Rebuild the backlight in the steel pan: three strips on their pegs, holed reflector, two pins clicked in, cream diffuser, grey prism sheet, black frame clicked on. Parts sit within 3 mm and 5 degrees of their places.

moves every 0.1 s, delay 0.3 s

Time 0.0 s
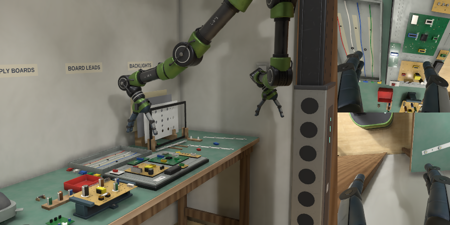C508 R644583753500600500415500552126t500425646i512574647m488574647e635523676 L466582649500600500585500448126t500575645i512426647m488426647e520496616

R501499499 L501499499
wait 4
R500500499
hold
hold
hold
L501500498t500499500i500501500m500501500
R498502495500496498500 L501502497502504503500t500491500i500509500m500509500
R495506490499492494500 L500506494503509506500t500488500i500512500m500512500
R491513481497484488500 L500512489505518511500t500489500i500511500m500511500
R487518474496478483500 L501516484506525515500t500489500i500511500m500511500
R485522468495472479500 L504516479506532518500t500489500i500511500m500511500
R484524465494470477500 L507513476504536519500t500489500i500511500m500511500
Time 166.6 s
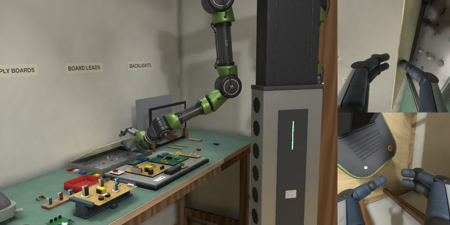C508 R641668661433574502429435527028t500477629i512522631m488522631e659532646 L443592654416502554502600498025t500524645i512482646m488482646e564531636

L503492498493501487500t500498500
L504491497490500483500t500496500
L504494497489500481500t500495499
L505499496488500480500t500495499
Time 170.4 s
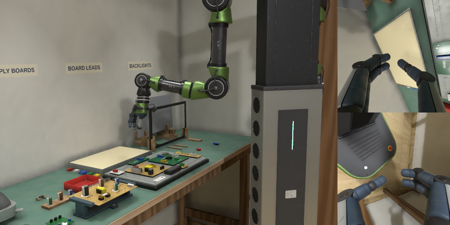C508 R641668661433574502429435527028t500477629i512522631m488522631e659532646 L456576670465584542526552418016t500517646i512484646m488484647e552532635

L515447551489541508500
L515452551489541507500
L515457551489541507500
L514461551489542507500
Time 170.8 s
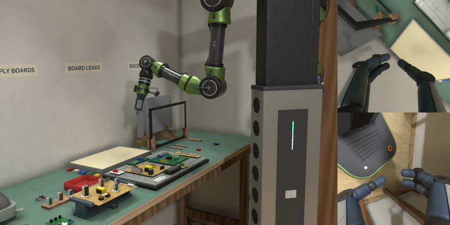C508 R641668661433574502429435527028t500477629i512522631m488522631e659532646 L460558686477587544483541410016t500517646i512484646m488484647e547532638

L514466551489542507500
L515472551489542507500
L515477552490541508500
L515482551490541508500
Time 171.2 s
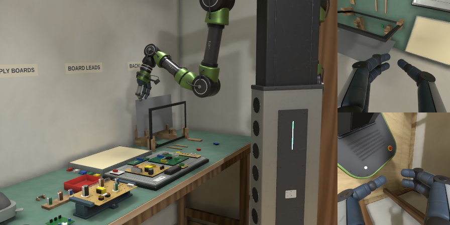C508 R641668661433574502429435527028t500477629i512522631m488522631e659532646 L465545702490591540442527423016t500517646i512484646m488484647e539530645

L515486551490541508500
L516491551489541507500
L516495552489541507500
L516499552489541508500
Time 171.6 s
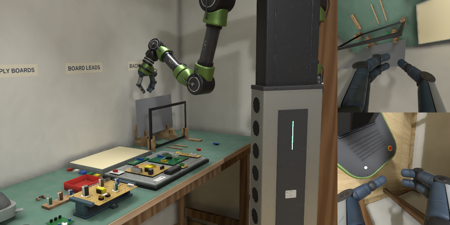C508 R641668661433574502429435527028t500477629i512522631m488522631e659532646 L470539721499595530410512459016t500517646i512484646m488484647e535528654

L516503551489541508500
L516506551489541508500
L516508551490541508500
L515511550490540507500
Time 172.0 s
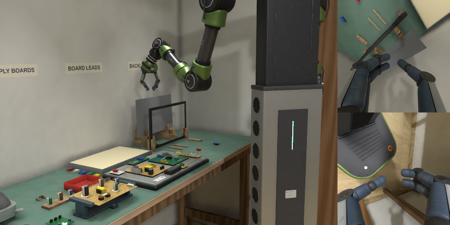C508 R641668662433574502429435527028t500477629i512522631m488522631e659532646 L474539735502598519400503496016t500517646i512484646m488484647e533525663

L513513547491537507500
L507515539493529505500
L501515530495520504500
L497513519498512502500
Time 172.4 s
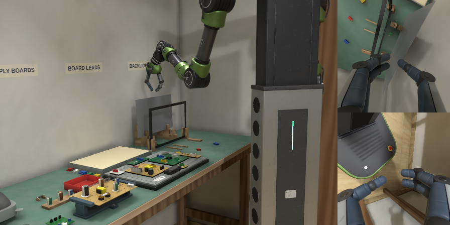C508 R641668662433574502429435527028t500477629i512522631m488522631e659532646 L478542751500600506408498539016t500517646i512484646m488484647e533522671

L495510510
L496506504
hold
hold
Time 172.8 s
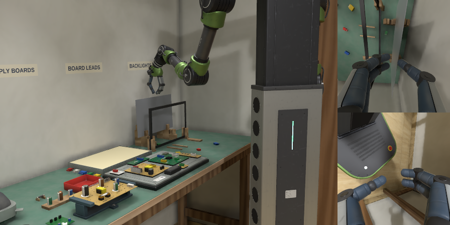C508 R641668662433574502429435527028t500477629i512522631m488522631e659532646 L478547759497600501417497555016t500517646i512484646m488484647e532520676

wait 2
L500503500
L500506501
L500511502
L500514503
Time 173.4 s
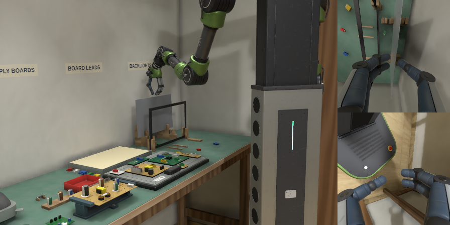C508 R641668661433574502429435527028t500477629i512522631m488522631e659532646 L477548759497600502417497555016t500517646i512484646m488484647e531520676

L500515503
L500514502
L500510500
L500508499
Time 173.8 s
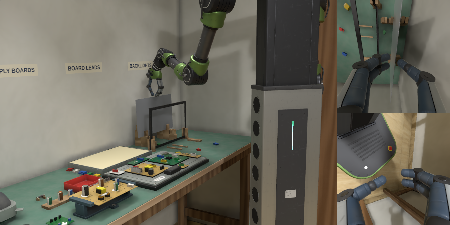C508 R641668661433574502429435527028t500477629i512522631m488522631e659532646 L477552761497600502417497555016t500517646i512484646m488484647e531520676

hold
hold
hold
hold
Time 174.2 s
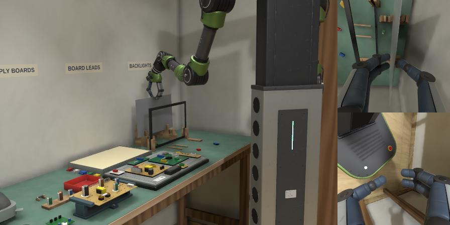C508 R641668662433574502429435527028t500477629i512522631m488522631e659532646 L477555761497600502417497555016t500517646i512484646m488484647e532520675

Lt500496500i500503500m500504500
Lt500495500i500504500m500505500
Lt500495500i500504500m500505500
Lt500495500i500504500m500505500
Lt500495500i500504500m500505500
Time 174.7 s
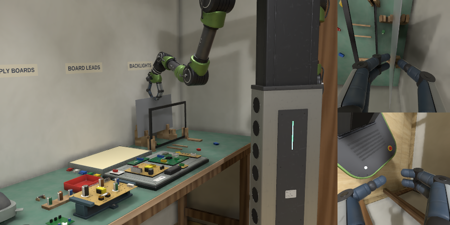C508 R641668661433574502429435527028t500477629i512522631m488522631e659532646 L477555761497600502417497555013t500515646i512485646m488486647e532520675

Lt500495500i500504500m500505500
Lt500495500i500504500m500505500
Lt500499500i500504501m500501500
Lt500498499i500502500m500502499
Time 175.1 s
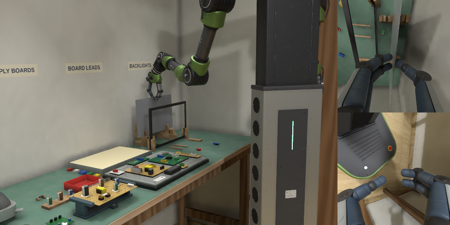C508 R641668661433574502429435527028t500477629i512522631m488522631e659532646 L477555761497600502417497555002t500509646i512490646m488491647e532520675

Lt500483491i500511494m500514493
Lt500469480i500522487m500525486
Lt500462469i500530480m500533479
Lt500463470
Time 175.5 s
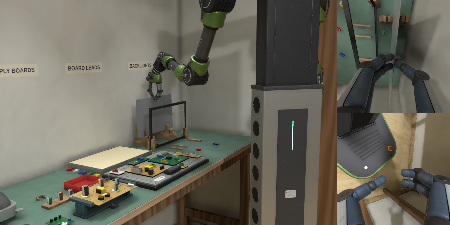C508 R641668661433574502429435527028t500477629i512522631m488522631e659532646 L477555761497600502417497555000t500507646i512493647m488493647e532520675

Lt500464471
Lt500465472
hold
L500498499
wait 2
L500495499500499500500
L501490499499499499500
L501480499498500498500
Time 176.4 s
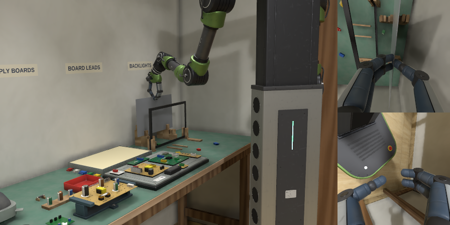C508 R641668661433574502429435527028t500477629i512522631m488522631e659532646 L477555761498600502417497555000t500505644i512494646m488494646e532520675

L502471498498500497500
L504460497499500498500
L507451494500500501500
L512444491502500503500
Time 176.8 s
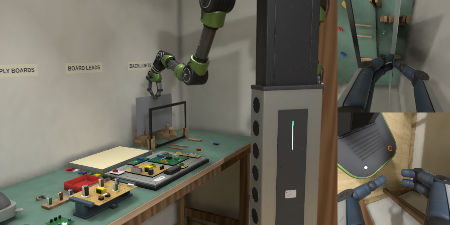C508 R641668661433574502429435527028t500477629i512522631m488522631e659532646 L477552761499600500416499555000t500505644i512494646m488494646e530519677

L516438489503500505500
L521436486504500507500
L526436483505500507500
L532439479505500508500t500466474m500533479
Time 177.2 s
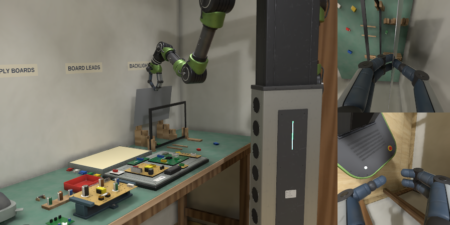C508 R641668662433574502429435527028t500477629i512522631m488522631e659532646 L479537759498600501416498555000t500505644i512493646m488494646e530518679

L536443475505500507500
L538450469507499506500
L536455464509498503500
L522457459513496497500
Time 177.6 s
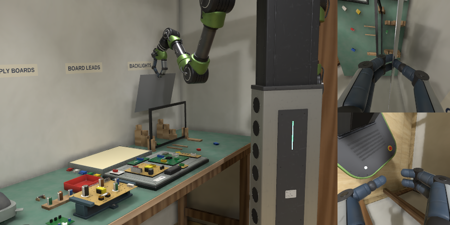C508 R641668661433574502429435527028t500477629i512522631m488522631e659532646 L487517754490599507417488555000t500505644i512493646m488494646e534518679

L505456456518495491500
L488457454522494485500
L477459453526494481500
L472464451527494477500
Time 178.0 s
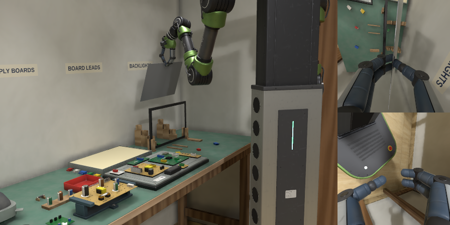C508 R641668662433574502429435527028t500477629i512522631m488522631e659532646 L497501742489597520415480549000t500505644i512493646m488494646e536520676

L472470448527493474500
L475479444526491471500
L479488441524489469500
L483499438522487468500
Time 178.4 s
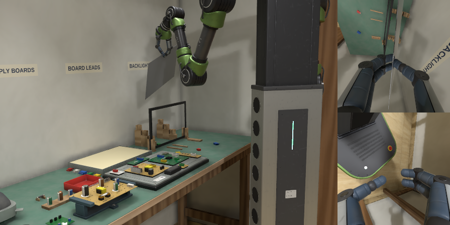C508 R641668662433574502429435527028t500477629i512522631m488522631e659532646 L489489728508588547408488538000t500505644i512493646m488494646e524521669

L486508437519486468500
L489517435515483468500
L492524434512481469500
L494532434509479471500
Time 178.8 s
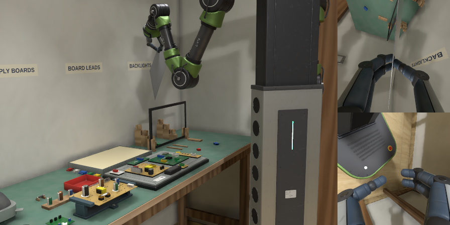C508 R641668661433574502429435527028t500477629i512522631m488522631e659532646 L483487713525570567404508527000t500505644i512493646m488494646e519524651

L496539434506477473500
L497544435502474476500
L497548435499472478500
L497552437497470479500
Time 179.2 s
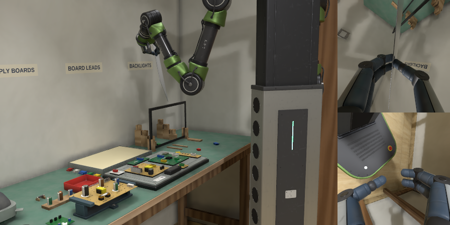C508 R641668661433574502429435527028t500477629i512522631m488522631e659532646 L480494693530551581408537510000t500505644i512493646m488494646e532530637

L495554438495469479500
L493555442494467479500t500467475i500530480m500533478
L491554445494466479500
L488553449495464479500
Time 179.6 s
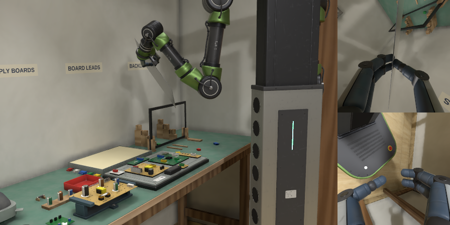C508 R641668661433574502429435527028t500477629i512522631m488522631e659532646 L478511670513544589423561480000t500505644i512493646m488494646e549532634

L486552453497464480500
L482552459499463481500
L480553464501463482500
L476555470503462484500
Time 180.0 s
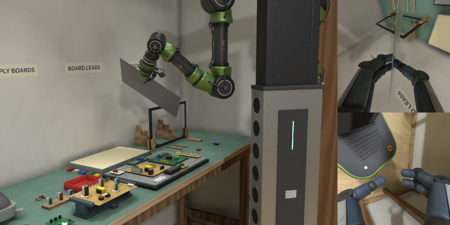C508 R641668661433574502429435527028t500477629i512522631m488522631e659532646 L475526656493547588448573456000t500505644i512494646m488494646e559532636

L473558476506462485500
L470562484509462488500
L468566493512463491500
L467569504515464494500
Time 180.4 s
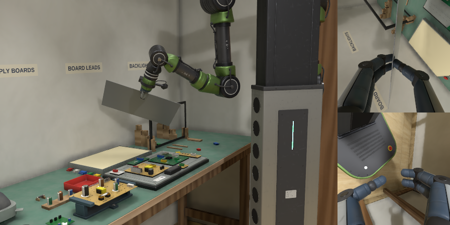C508 R641668661433574502429435527028t500477629i512522631m488522631e659532646 L467543644468549581484581444000t500505644i512494646m488494646e564531639

L468569514518466497500
L472568522520468500500
L476563526520471503500
L484552524517476503500
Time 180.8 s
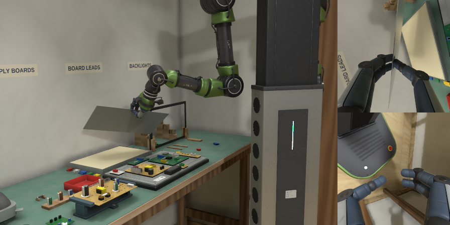C508 R641668661433574502429435527028t500477629i512522631m488522631e659532646 L456563642442543569513589456000t500505644i512494646m488494646e568531639

L490538519513482503500
L495523512508489502500
hold
hold
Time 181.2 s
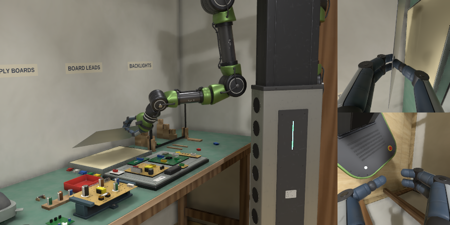C508 R641668661433574502429435527028t500477629i512522631m488522631e659532646 L448582649423529556521596480000t500505644i512494646m488494646e570530638

Lt500467476i500531479m500534477
hold
hold
hold
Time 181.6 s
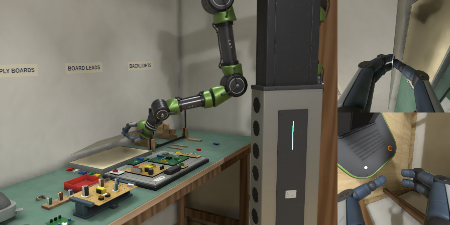C508 R641668661433574502429435527028t500477629i512522631m488522631e659532646 L447586651418525552521597486000t500505644i512494646m488494646e571530637

hold
L500500501
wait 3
L499504500
L498510501
L496517502500499500500
L495521503
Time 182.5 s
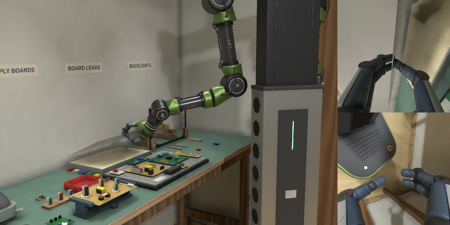C508 R641668661433574502429435527028t500477629i512522631m488522631e659532646 L447586652418525552521597486000t500505644i512494646m488494646e571530637

L496521503
L497517502t500468477
L497512501
L498509501
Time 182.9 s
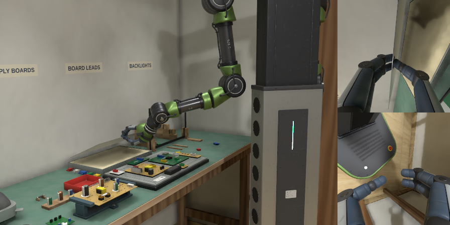C508 R641668661433574502429435527028t500477629i512522631m488522631e659532646 L446591652418525551521597486000t500505644i512494646m488494646e568531636

hold
hold
hold
hold
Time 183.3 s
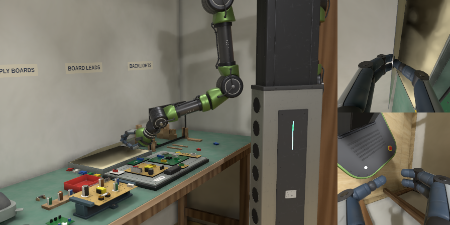C508 R641668661433574502429435527028t500477629i512522631m488522631e659532646 L445596653418525551521597486000t500505644i512494646m488494646e566531636

L501498500
L501497499500499500500
L502496499
L502496499
L502498499
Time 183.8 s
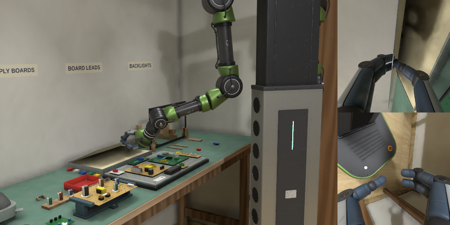C508 R641668661433574502429435527028t500477629i512522631m488522631e659532646 L445596653418525551521597486000t500505644i512494646m488494646e566531636

L501501499
L500503499500500501500
L500503499
hold
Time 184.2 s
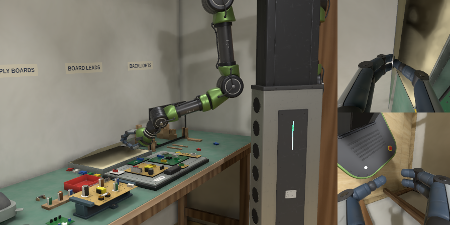C508 R641668661433574502429435527028t500477629i512522631m488522631e659532646 L445595653418526550522597486000t500505644i512494646m488494646e567531636

L501501500
hold
hold
hold
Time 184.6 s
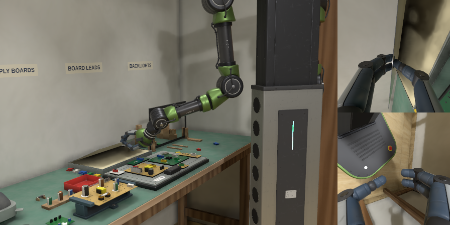C508 R641668661433574502429435527028t500477629i512522631m488522631e659532646 L445596653417525550521597486000t500505644i512494646m488494646e566531636

hold
Lt500483491i500517491m500519490
Lt500501500i500501500m500501500
Lt500501500i500499500m500499500
Lt500502500i500497500m500497500
Lt500502499i500497499m500496499
Lt500508500i500492500m500492500
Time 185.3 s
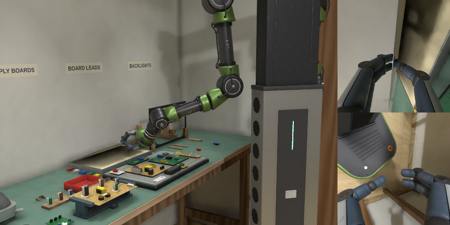C508 R641668661433574502429435527028t500477629i512522631m488522631e659532646 L445596653417525550521597486000t500507645i512492646m488492647e566531636

Lt500511501i500491501m500491500
Lt500509501i500493501
hold
hold
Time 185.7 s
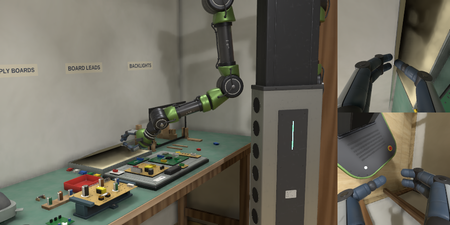C508 R641668661433574502429435527028t500477629i512522631m488522631e659532646 L445596653417525550521597486012t500514645i512486646m488486647e566531636

L500498500498500497500
L500496500496501492500
L500494499492502486500
L500492498489502481500
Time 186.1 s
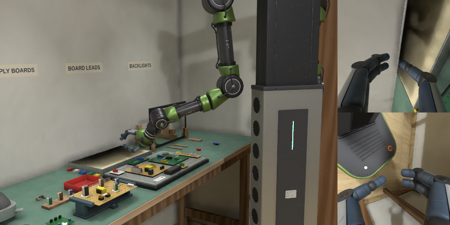C508 R641668661433574502429435527028t500477629i512522631m488522631e659532646 L445596653417526550521597486020t500519645i512482647m488482647e566531636

L500495497487501479500
L501502497487501480500
L502510497488500482500
L502515497489500484500
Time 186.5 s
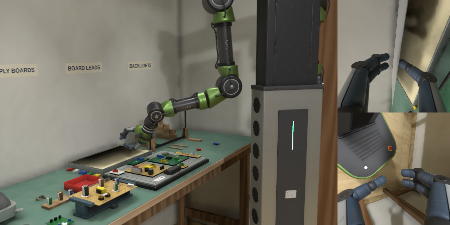C508 R641668661433574502429435527028t500477629i512522631m488522631e659532646 L445595653425544549537590476020t500519645i512482647m488482647e564531635

L503518497490500485500
L502519498490500485500
L502520498490500485500
L501520499490500485500
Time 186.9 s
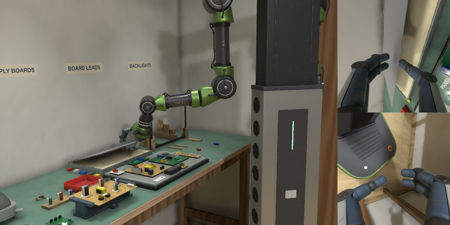C508 R641668661433574502429435527028t500477629i512522631m488522631e659532646 L446599652435563542553578466020t500519645i512482647m488482647e558532634

L502519499491500487500
L502517499493500489500
L503512498495500492500
L505507497
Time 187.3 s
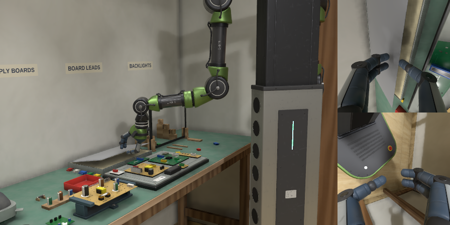C508 R641668661433574502429435527028t500477629i512522631m488522631e659532646 L447607651447578534565563458020t500519645i512482647m488482647e550532635

L505502497
L506501497
L505500497
hold
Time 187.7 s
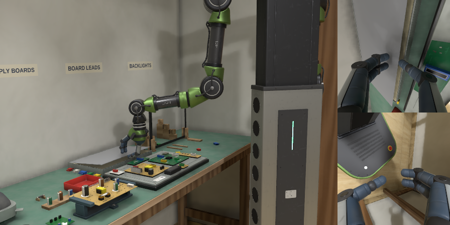C508 R641668661433574502429435527028t500477629i512522631m488522631e659532646 L448609650451582531568558456020t500519645i512482647m488482647e546532635

hold
hold
hold
hold
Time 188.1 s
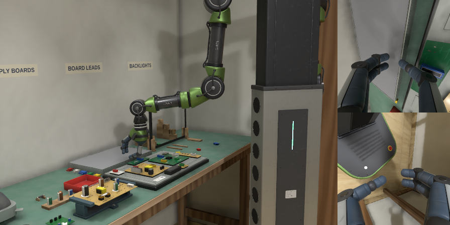C508 R641668661433574502429435527028t500477629i512522631m488522631e659532646 L449610650451582531569558456020t500519645i512482647m488482647e547532635

hold
L501499499
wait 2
L502496499t500505500i500495500m500495500
L503490499500501499500
L505480503499504500500
L507468508497509501500
L513456519495519503500
L518446529493527504500
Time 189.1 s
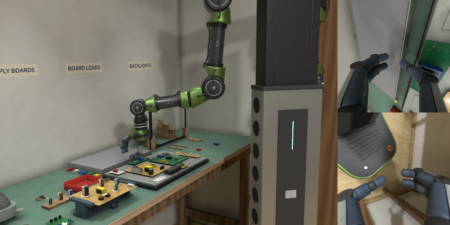C508 R641668661433574502429435527028t500477629i512522631m488522631e659532646 L450608649452582531569557455028t500523645i512478647m488478647e548532635

L521439537491534506500
L523437541490538506500
L523437543490541507500
L524439544490541507500
